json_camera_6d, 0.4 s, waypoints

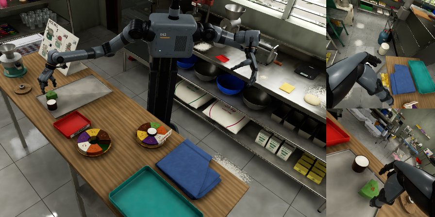R -751 -131 1709, -9 75 66, -56 51 -65, 52, tips 17 0 124, 28 92 125, 6 44 75, -13 40 66. L 412 -169 1380, -71 70 9, -70 -72 7, 96, tips 17 13 122, 29 -106 123, 6 -107 125, -18 -107 121. Base. Camera 1188, 9 -74 -67
{"right": {"position": [-0.751, -0.131, 1.709], "rotation": [0.822, 0.427, -0.376, -0.563, 0.510, -0.650], "gripper": 0.052, "thumb": [0.017, 0.000, 0.124], "index": [0.028, 0.092, 0.125], "middle": [0.006, 0.044, 0.075], "ring": [-0.013, 0.040, 0.066]}, "left": {"position": [0.412, -0.169, 1.380], "rotation": [-0.110, 0.010, -0.994, -0.696, -0.715, 0.069], "gripper": 0.096, "thumb": [0.017, 0.013, 0.122], "index": [0.029, -0.106, 0.123], "middle": [0.006, -0.107, 0.125], "ring": [-0.018, -0.107, 0.121]}, "base": [0.000, 0.000, 0.000]}

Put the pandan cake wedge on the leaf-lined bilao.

{"right": {"position": [-0.753, -0.105, 1.733], "rotation": [0.822, 0.428, -0.377, -0.564, 0.510, -0.649], "gripper": 0.050, "thumb": [0.017, 0.002, 0.124], "index": [0.028, 0.090, 0.125], "middle": [0.006, 0.044, 0.074], "ring": [-0.013, 0.040, 0.066]}, "left": {"position": [0.412, -0.170, 1.380], "rotation": [-0.110, 0.010, -0.994, -0.696, -0.715, 0.069], "gripper": 0.096, "thumb": [0.017, 0.013, 0.122], "index": [0.029, -0.106, 0.124], "middle": [0.006, -0.107, 0.125], "ring": [-0.018, -0.107, 0.121]}, "base": [0.000, 0.000, 0.000]}
